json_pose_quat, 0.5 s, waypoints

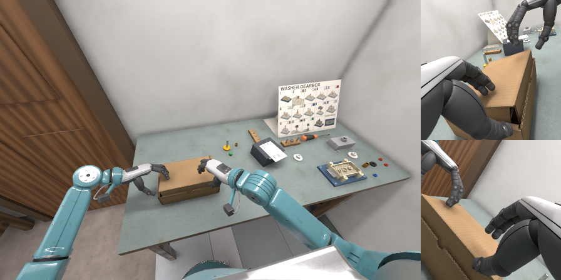R 406 -62 144, 27 33 -90, 84 38 40, 44, tips 14 18 124, 21 77 126, 4 77 125. L 437 116 105, -23 -50 -84, -62 74 -26, 61, tips 15 -10 124, 21 -84 125, 4 -87 126. Base. Head -12 45. Camera 127 -18 628, 69 -15 -71, -22 -98 0
{"right": {"position": [0.406, -0.062, 0.144], "rotation": [0.030, 0.511, 0.831, 0.220], "gripper": 0.044, "thumb": [0.014, 0.018, 0.124], "index": [0.021, 0.077, 0.126], "middle": [0.004, 0.077, 0.125]}, "left": {"position": [0.437, 0.116, 0.105], "rotation": [0.195, 0.297, -0.911, 0.208], "gripper": 0.061, "thumb": [0.015, -0.010, 0.124], "index": [0.021, -0.084, 0.125], "middle": [0.004, -0.087, 0.126]}, "base": [0.000, 0.000, 0.000], "head": [-0.218, 0.789]}

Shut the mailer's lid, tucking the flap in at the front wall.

{"right": {"position": [0.405, -0.168, 0.139], "rotation": [0.050, 0.602, 0.792, 0.082], "gripper": 0.046, "thumb": [0.015, 0.017, 0.124]}, "left": {"position": [0.427, 0.116, 0.103], "rotation": [0.208, 0.352, -0.912, 0.032], "gripper": 0.066, "thumb": [0.015, -0.006, 0.124], "index": [0.021, -0.088, 0.125]}, "head": [-0.220, 0.789]}
